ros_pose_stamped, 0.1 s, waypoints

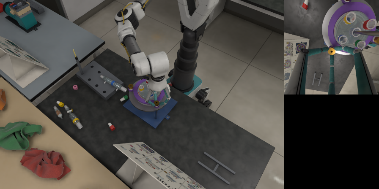R 526 219 178, 0 1 -100, -99 10 0, 24, tips 0 -18 199, 17 8 199, -15 10 200. Base. Camera 970 630 1130, -37 -43 -82, -74 67 -2
pose: {position: {x: 0.5261, y: 0.2191, z: 0.1779}, orientation: {x: -0.671, y: 0.742, z: 0.004, w: 0.002}}
gripper: {position: 0.0242}
thumb: {thumb_x: 0.0000, thumb_y: -0.0182, thumb_z: 0.1995}
index: {index_x: 0.0173, index_y: 0.0080, index_z: 0.1991}
middle: {middle_x: -0.0150, middle_y: 0.0103, middle_z: 0.1995}
base: {forward: 0.0000, left: 0.0000, turn_left: 0.000}

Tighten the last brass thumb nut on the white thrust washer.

pose: {position: {x: 0.5255, y: 0.2194, z: 0.1754}, orientation: {x: -0.670, y: 0.742, z: 0.004, w: 0.001}}
gripper: {position: 0.0290}
thumb: {thumb_x: 0.0000, thumb_y: -0.0202, thumb_z: 0.1995}
index: {index_x: 0.0198, index_y: 0.0095, index_z: 0.1991}
middle: {middle_x: -0.0170, middle_y: 0.0113, middle_z: 0.1995}
base: {forward: -0.0006, left: -0.0006, turn_left: 0.000}
